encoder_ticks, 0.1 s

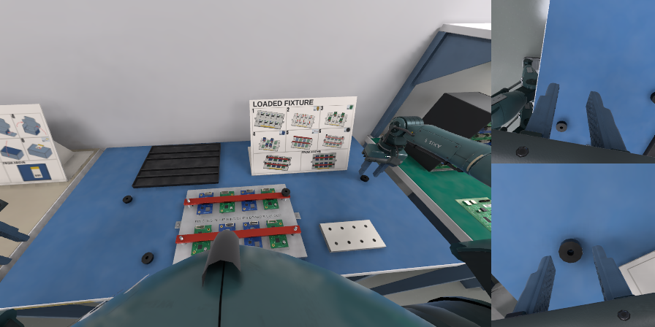R joints 65 63 -75 60 -97 79 14, 485 -536 51, -1 0 -100, 31 95 -1, 42. L joints 109 108 -103 128 -91 99 -71, 262 447 188, 0 0 -100, 100 -2 0, 32. Torso joints 458. Base. Camera 110 -8 538, 70 -7 -72, -10 -99 0
2788,2763,1200,2731,950,2948,2212,42,3294,3280,881,3501,1011,3170,1241,32,458,0,0,2048

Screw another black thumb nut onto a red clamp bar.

2784,2754,1198,2706,947,2937,2176,42,3294,3280,881,3501,1011,3170,1240,32,458,0,0,2048
